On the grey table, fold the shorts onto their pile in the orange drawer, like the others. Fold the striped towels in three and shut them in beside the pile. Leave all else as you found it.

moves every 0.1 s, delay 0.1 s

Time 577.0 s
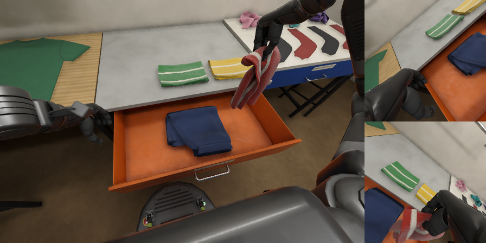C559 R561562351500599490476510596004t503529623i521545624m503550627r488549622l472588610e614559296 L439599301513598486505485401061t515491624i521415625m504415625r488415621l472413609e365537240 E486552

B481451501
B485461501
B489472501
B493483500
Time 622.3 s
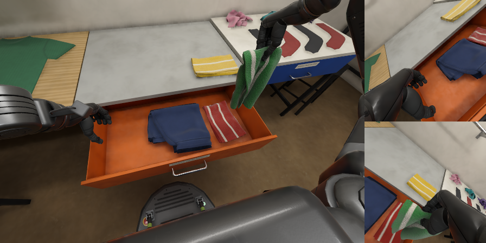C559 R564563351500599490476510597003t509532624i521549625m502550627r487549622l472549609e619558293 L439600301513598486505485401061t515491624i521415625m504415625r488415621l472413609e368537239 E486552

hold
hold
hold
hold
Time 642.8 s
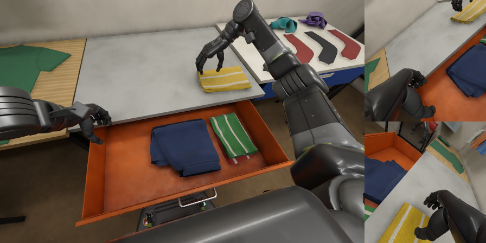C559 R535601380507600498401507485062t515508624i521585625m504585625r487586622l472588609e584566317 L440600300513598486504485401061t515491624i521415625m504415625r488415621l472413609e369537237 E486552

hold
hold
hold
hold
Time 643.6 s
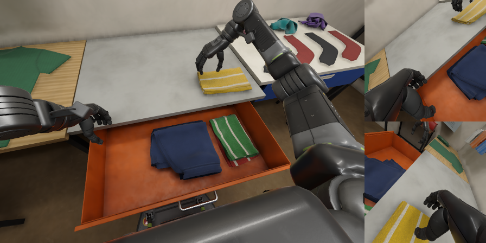C559 R535601380507600499401507485062t515508624i521585625m504585625r487586622l472588609e583566319 L440600300513598486504485401061t515491624i521415625m504415625r488415621l472413609e369537239 E486552

hold
R499505499i500501500m500501500l500501500
R497512499
R497515499
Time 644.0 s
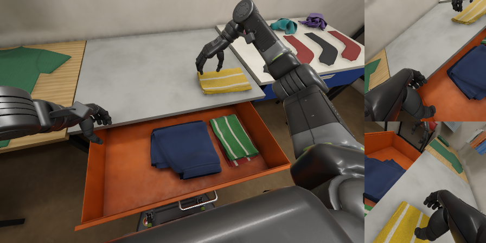C559 R535602381507600499401507485062t515508624i521585625m504585625r487586622l472588609e583566319 L440599300513598486505485401061t515491624i521415625m504415625r488415621l472413609e368537239 E486552

R497515499
R498514498
R498515498
R499515499
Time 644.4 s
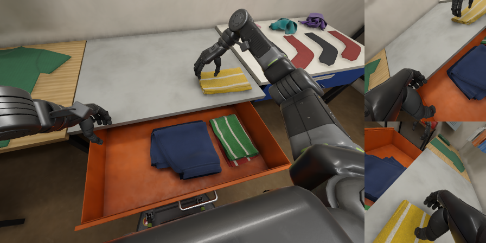C559 R534608380507600499401507485063t515508624i521586625m504586625r487586622l472589609e582570318 L440599300513598486505485401061t515491624i521415625m504415625r488415621l472413609e368537239 E486552

R500515499
R500514499
R500514499
R500512499
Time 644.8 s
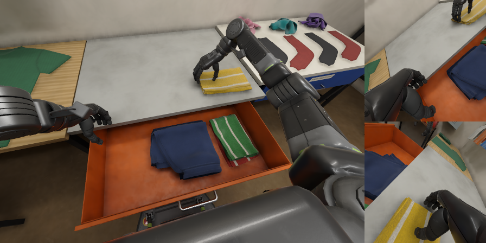C559 R533615380507600499401507485063t515508624i521586625m504586625r487586622l472589609e582573318 L440599300513598486505485401061t515491624i521415625m504415625r488415621l472413609e368537239 E486552

R500509499
R500505499
hold
hold
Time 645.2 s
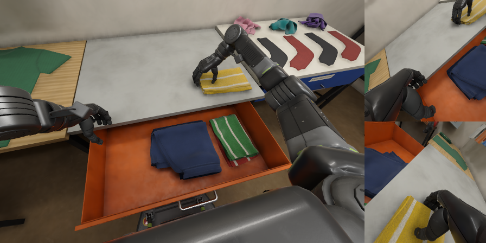C559 R533619380507600499401507485064t515507624i521586625m504586625r487586622l472589609e581574318 L440599301513598486505486401061t515491624i521415625m504415625r488415621l472413609e369537239 E486552

R502502500t500503500i500497500m500497500r500497500l500496500
R503502500t500505500i500494500m500495500r500495500l500494500
R504502499t500505500r500495500l500495500
R504502499t499505500i500495500m500495500r500495500l500495500
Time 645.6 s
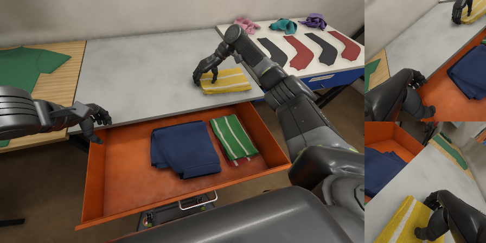C559 R533619381508600499401507485060t516509624i521583625m504583625r487584622l473584609e581574318 L440599301513598486505485401061t515491624i521415625m504415625r488415621l472413609e369537239 E486552

R504502499t500505500i500495500m500495500r500495500l500494500
R504502500t500505500i500495500m500495500r500495500
R504503500t500505500i500495500m500495500r500495500l500495500
R504503500t500505500i500495500m500495500r500495500l500495500
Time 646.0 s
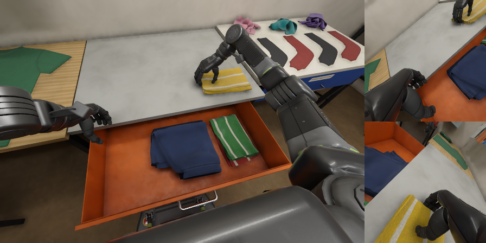C559 R535619381508600499401507485049t515513624i521577625m504577625r487577622l472578609e582574318 L440599301513598486505485401061t515491624i521415625m504415625r488415621l472413609e369537239 E486552

R504503499i500495500m500495500r500495500l500495500
R504503499t499504500i500496500m500495500r500495500l500495500
R504503499t499504500i500495500m500495500r500495500l500495500
R504503499t500504500i500495500m499495500r500495500l500495500
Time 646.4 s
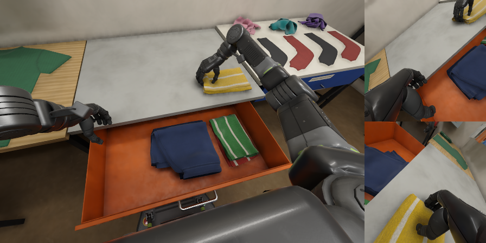C559 R536619381508600499401507485039t515517624i521571625m505571625r487571622l472572609e582574318 L440599301513598486505485401061t515491624i521415625m504415625r488415621l472413609e369537240 E486552

R504503500t500504500i500495500m499495500r500495500l500495500
R504504500t500504501i500495500m500495500r500495500l500495500
R504503499t499504501i500495500m500495500r500495500l500495500
R504504499t499504501i500495500m500495500r500495500l500495500
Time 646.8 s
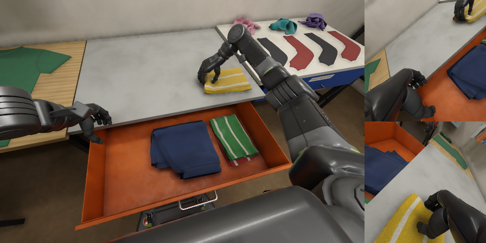C559 R537619381508600499401507485029t516521624i521565625m504565625r487565622l472565609e582574318 L440599301513598486505485401061t515491624i521415625m504415625r488415621l472413609e369537240 E486552

R504504499t499505500i500495500m500495500r500495500l500495500
R504504499t499506500i500495500m500494500r500495500l500495500
R505504499t500506500i500494500m500494500r500495500l500495500
R505505500t500507500i500494500m500493499r500495500l500495500
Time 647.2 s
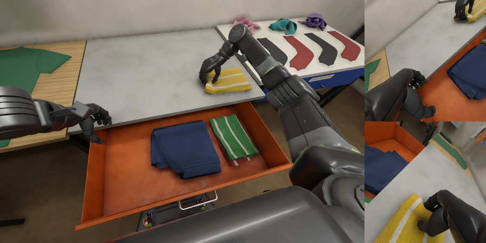C559 R538619381507600499401507485020t515525625i521560626m504560626r487559622l472559609e583574318 L440599301513598486505485401061t515491624i521415625m504415625r488415621l472413609e369537240 E486552

R505505500t500501500i500493500m500492499r500494500l500495500
Ri500492499m500492499r500494500l500495500
R504505499i500491498m500492499r500494499l501495500
Rm501491499r500494499
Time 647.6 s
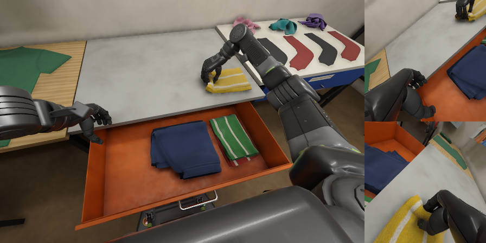C559 R539618382507600499401507485014t515526625i521554627m503555627r487553622l472553609e583574318 L440599301513598486505486401061t515491624i521415625m504415625r488415621l472413609e369537240 E486552

Rt501520495i499489496m501493496
Rt503535488i498482492m501490494l500499500
Rt505546479i497477488m501488492
hold
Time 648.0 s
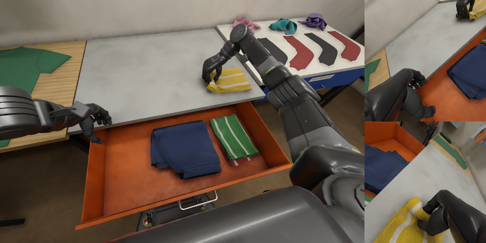C559 R539618382507600499401507485008t516527625i521549625m504550626r487548622l473549609e583574317 L440599301513598486505485401061t515491624i521415625m504415625r488415621l472413609e369537240 E486552

Rt505543480i497477488
Rt505543480m502487493
hold
R501504498t505544479
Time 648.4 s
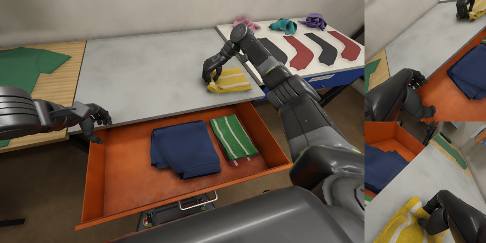C559 R539618382507600499401507485005t516529624i521549625m502550626r487548622l473549609e583574317 L440599301513598486505485401061t515491624i521415625m504415625r488415621l472413609e369537240 E486552

R501501498m503487493
R501499498
R501498499i497476487m503486493
R501497499
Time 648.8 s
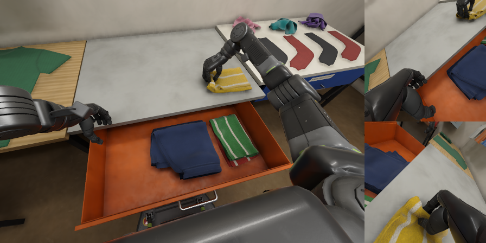C559 R539618381507600499401507485005t516530624i521550625m505550626r487548622l473549609e583573317 L440599301513598486505485401061t515491624i521415625m504415625r488415621l472413609e368537239 E486552

R501496498m501486492
R501495498
R500492499
R500488499
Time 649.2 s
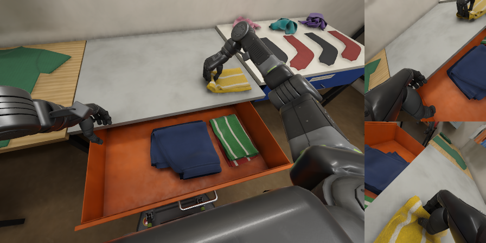C559 R539616381507600499401507485004t516531624i521550626m503549626r487547622l473549609e584573317 L440599300513598486505485401061t515491624i521415625m504415625r488415621l472413609e368537239 E486552

R501484499
R503480499
R504477500
R505475500e502486502
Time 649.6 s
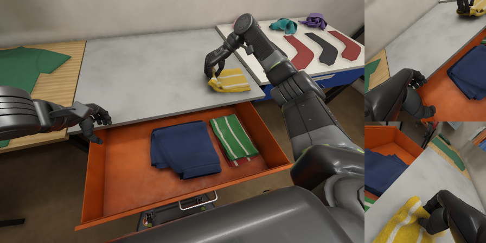C559 R540610381507600499401507485004t516531624i521551626m503549626r487547622l473549609e584571317 L440599300513598486505485401061t515491624i521415625m504415625r488415621l472413609e368537239 E486552

R506475500e502485502
R507476500
R508479500
R506484500
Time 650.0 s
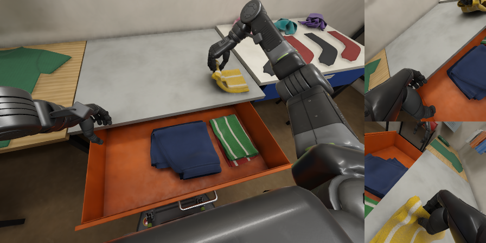C559 R543600382507600499401507485004t516531624i521551626m503549626r487547622l473549609e585566318 L440600301513598486505485401061t515491624i521415625m504415625r488415621l472413609e368537239 E486552

R503492499
hold
hold
hold
R507483502
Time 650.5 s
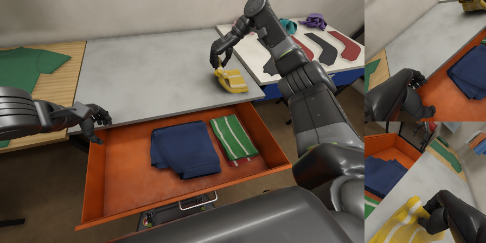C559 R544598382507600499401507485004t516531624i521550626m503549626r487547622l473549609e585564318 L440600301513598486505485401061t515491624i521415625m504415625r488415621l472413609e368537239 E486552

R514468504
R517461503
R516464501
R515465501
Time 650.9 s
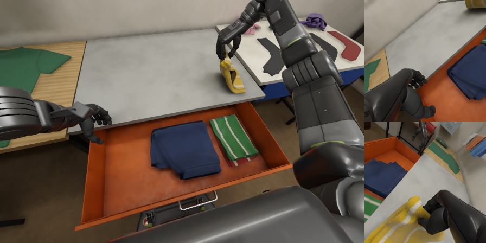C559 R549586383507600499401507485004t516531624i521551626m503549626r487547622l473549609e584558319 L440600301513598486505485401061t515491624i521415625m504415625r488415621l472413609e368537239 E486552

R514466500
R514467498500503499500
R515467496500506499500
R517467493500510500500
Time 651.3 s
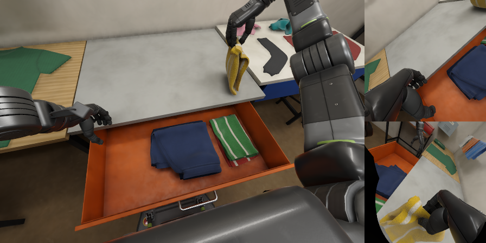C559 R555572384507600499401507488004t516531624i521550626m503549626r487547622l473549609e583549320 L440600300513598486505485401061t515491624i521415625m504415625r488415621l472413609e368537239 E486552

R517468490500513500500
R515476487500514500500e526497488
R510484486500514500500t505543479
R507492487500514499500
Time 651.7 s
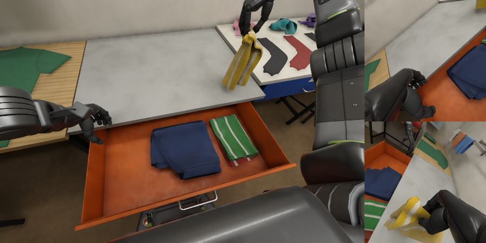C559 R562561380507600498400507505004t515531624i522550626m503549626r487547622l473549609e591545317 L440599300513598486505485401061t515491624i521415625m504415625r488415621l472413609e368537239 E486552

R504495487500514500500
R503497487500514500500
R502497487500514500500
R502498487500514500500
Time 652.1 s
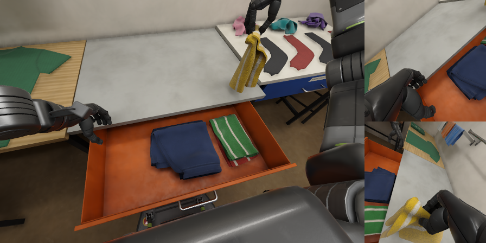C559 R564559375507600496404507526004t514531624i522550626m503550626r487548622l473549609e600548311 L440599300513598486505485401061t515491624i521415625m504415625r488415621l472413609e368537239 E486552

R501498487500514500500
R501498488500514500500
R500498488500514501500
R500498488500514501500
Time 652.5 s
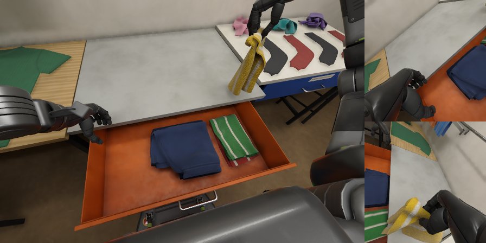C559 R564559370506600495411507545004t513531624i522550626m502550626r487548622l473549609e607551306 L440599300513598486505485401061t515491624i521415625m504415625r488415621l472413609e368537239 E486552

R500498488500514500500
R500498488500514500500
R500498488499514500500
R501498488499514500500
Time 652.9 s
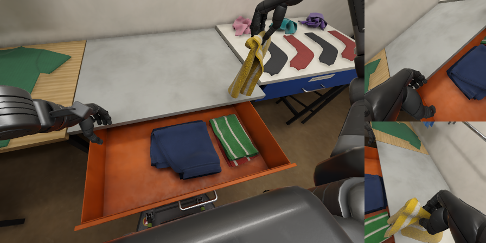C559 R564559365504600494422507562004t512531624i522550626m502550626r487548622l473549609e613552301 L439599301513598486505485401061t515491624i521415625m504415625r488415621l472413609e368537239 E486552

R500499488500514500500t508543479
R500500488500514500500
R500500488499514499500
R499500488499514499500
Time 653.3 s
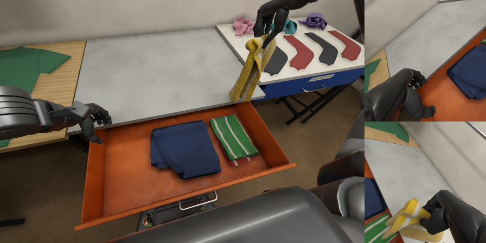C559 R564559361503600493436507576004t511531624i522550625m502550627r487549622l473549609e617552296 L439599301513598486505485401061t515491624i521415625m504415625r488415621l472413609e368537239 E486552

R499500488499514499500m503485492
R499501488499514500500
R499501488500514500500
R498501489500514499500
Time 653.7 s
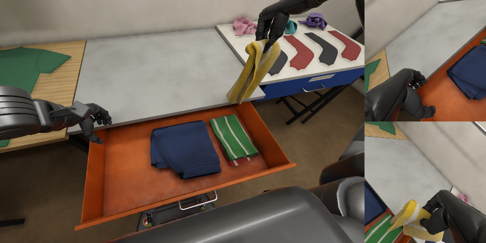C559 R564560356502600491452509588004t511531624i521549625m503551627r487549622l473549609e620552293 L439599301513598486505485401061t515491624i521415625m504415625r488415621l472413609e368537239 E486552

R498501489499514499500
R498501489499514499500
R498501489499513500500
R499500493500508500500
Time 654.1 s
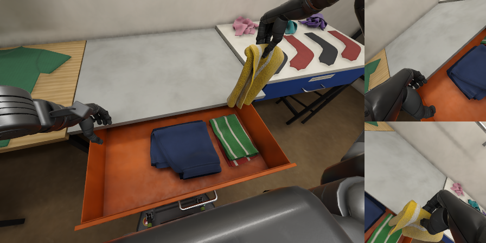C559 R563561352501599490471510595004t509531624i521549625m503551627r486549622l473549609e621552291 L439599301513598486505485401061t515491624i521415625m504415625r488415621l472413609e368537239 E486552

Re502497497
R499499499500501500500r502493497
R499499499
hold
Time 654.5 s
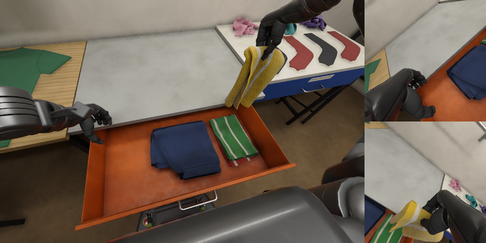C558 R563561351500599490476510597004t509531624i521549625m503551627r487548622l473549609e621552291 L439600301513598486505485401061t515491624i521415625m504415625r488415621l472413609e368537240 E486552

hold
B492500500
B478500500
B462500500
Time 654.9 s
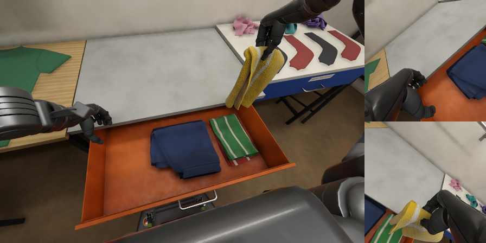C559 R563562350500599489476511596004t509531624i521548625m503551627r487548622l473549609e622551290 L440600300513598486504485401061t515491624i521415625m504415625r488415621l472413609e368537239 E486552

B451500501
B447500501
B452500501
B463500500
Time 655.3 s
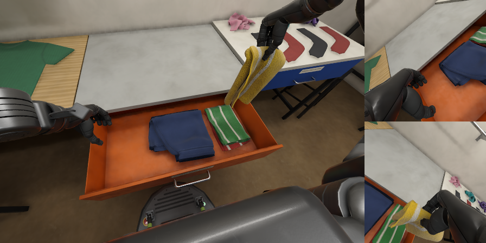C558 R563561350500600490476509597004t509531624i521549625m503551627r487548622l473549609e621552294 L439599301513598487505486401061t515491624i521415625m504415625r488415621l472413609e367537243 E486552

B478500500
hold
hold
hold
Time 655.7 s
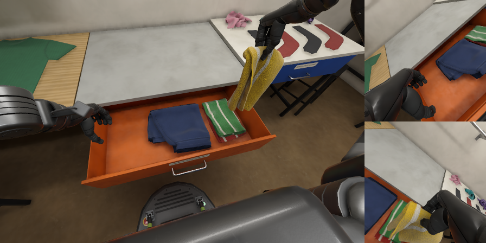C558 R563562352500599490476510597004t509531624i521549625m503551627r487548622l473549609e621552292 L439600302513598486505486401061t515491624i521415625m504415625r488415621l472413609e368537241 E486552

hold
hold
hold
hold
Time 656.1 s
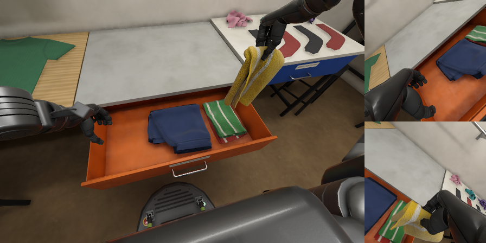C558 R563561351500599490476510597004t509531624i521549625m503551627r487548622l473549609e621552291 L439600301513598486504485401061t515491624i521415625m504415625r488415621l472413609e368537240 E486552

hold
hold
hold
hold
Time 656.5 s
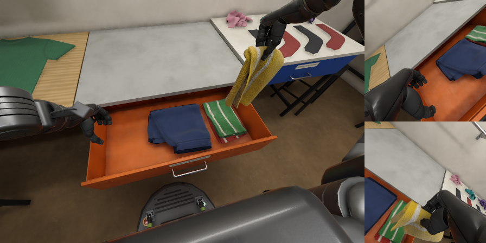C559 R563562351500599490476510597004t509531624i521549625m503551627r487548622l473549609e621552290 L439600301513598486505485401061t515491624i521415625m504415625r488415621l472413609e368537239 E486552

hold
hold
hold
hold
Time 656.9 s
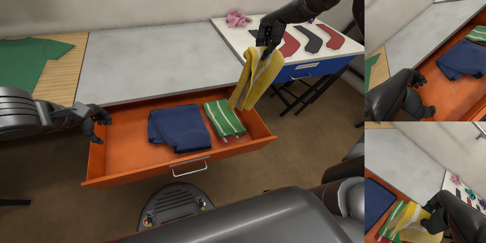C559 R563562351500599490476510597004t509531624i521549625m503551627r487548622l473549609e621552291 L439600301513598486505485401061t515491624i521415625m504415625r488415621l472413609e368537240 E486552

hold
hold
hold
hold
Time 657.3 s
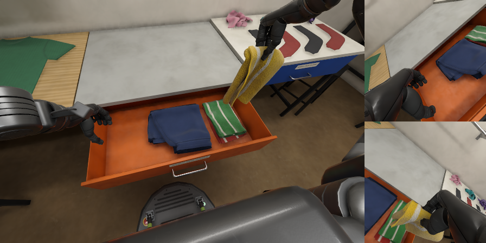C559 R563562351500599490476510597004t509531624i521549625m503551627r487548622l473549609e621552291 L439600301513598486505485401061t515491624i521415625m504415625r488415621l472413609e368537240 E486552

hold
hold
hold
hold
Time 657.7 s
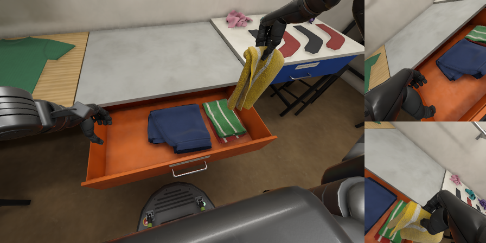C559 R563562351500599490476510597004t509531624i521549625m503551627r487548622l473549609e621552291 L439600301513598486505485401061t515491624i521415625m504415625r488415621l472413609e368537240 E486552

hold
hold
hold
hold
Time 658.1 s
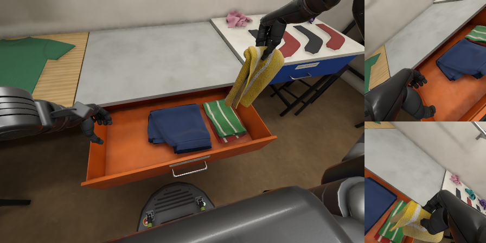C559 R563562351500599490476510597004t509531624i521549625m503551627r487548622l473549609e621552291 L439600301513598486505485401061t515491624i521415625m504415625r488415621l472413609e368537240 E486552

hold
hold
hold
hold
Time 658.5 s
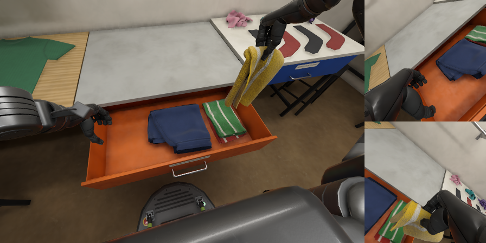C559 R563562351500599490476510597004t509531624i521549625m503551627r487548622l473549609e621552291 L439600301513598486505485401061t515491624i521415625m504415625r488415621l472413609e368537240 E486552

hold
hold
hold
hold
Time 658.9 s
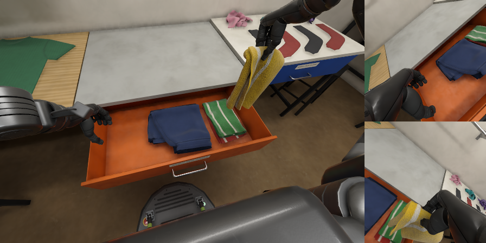C559 R563562351500599490476510597004t509531624i521549625m503551627r487548622l473549609e621552291 L439600301513598486505485401061t515491624i521415625m504415625r488415621l472413609e368537240 E486552

hold
hold
hold
hold
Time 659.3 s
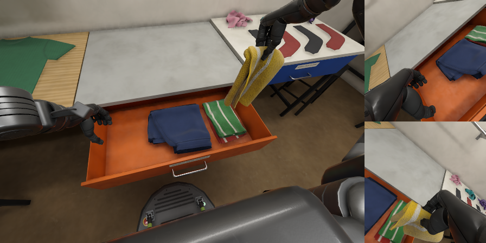C559 R563562351500599490476510597004t509531624i521549625m503551627r487548622l473549609e621552291 L439600301513598486505485401061t515491624i521415625m504415625r488415621l472413609e368537240 E486552

hold
hold
hold
hold
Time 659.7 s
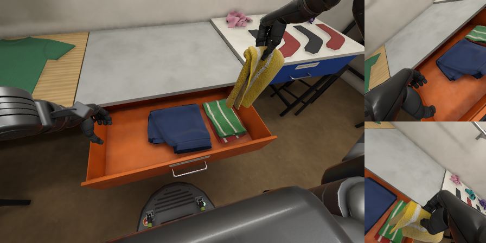C559 R563562351500599490476510597004t509531624i521549625m503551627r487548622l473549609e621552291 L439600301513598486505485401061t515491624i521415625m504415625r488415621l472413609e368537240 E486552

hold
hold
hold
hold
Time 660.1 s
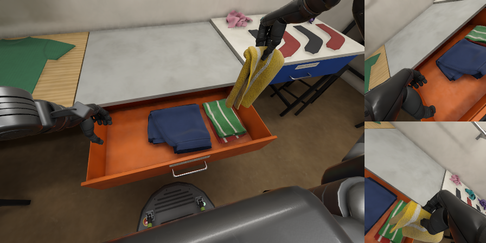C559 R563562351500599490476510597004t509531624i521549625m503551627r487548622l473549609e621552291 L439600301513598486505485401061t515491624i521415625m504415625r488415621l472413609e368537240 E486552

hold
hold
hold
hold
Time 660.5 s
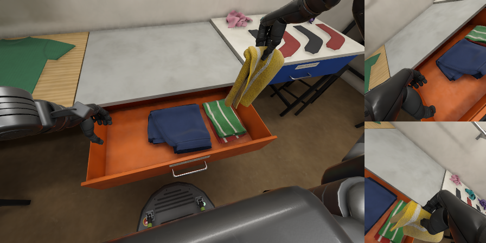C559 R563562351500599490476510597004t509531624i521549625m503551627r487548622l473549609e621552291 L439600301513598486505485401061t515491624i521415625m504415625r488415621l472413609e368537240 E486552

hold
hold
hold
hold
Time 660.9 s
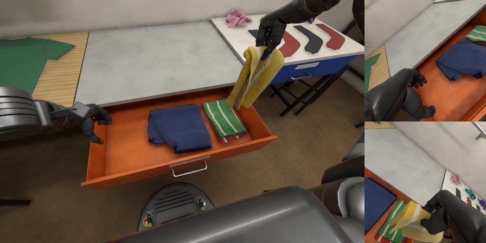C559 R563562351500599490476510597004t509531624i521549625m503551627r487548622l473549609e621552291 L439600301513598486505485401061t515491624i521415625m504415625r488415621l472413609e368537240 E486552

R501500496
R502503493
R504507489
R505510485
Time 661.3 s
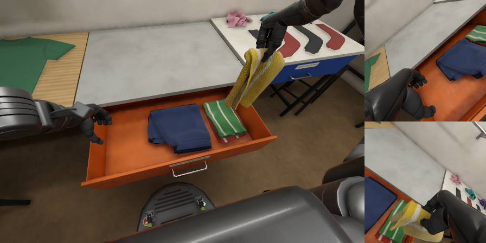C559 R564563349500599490476510597004t509531624i521549625m503551627r487548622l473549609e622552289 L439600301513598486505485401061t515491624i521415625m504415625r488415621l472413609e368537240 E486552

R506513481
R508517478
R509520477
R508522477
